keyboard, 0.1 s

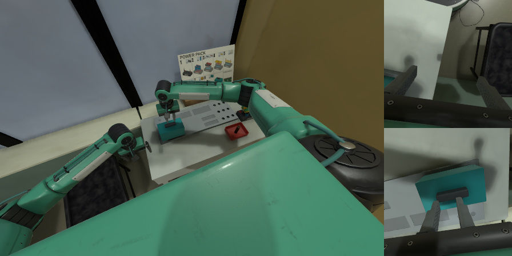R -122 590 451, 0 100 0, -95 0 -31, 30. L -282 649 260, 0 100 0, -91 0 -41, 110. Base. Camera 1494, 0 83 55, 100 0 0

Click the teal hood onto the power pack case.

R> a2 f1 s1 q1
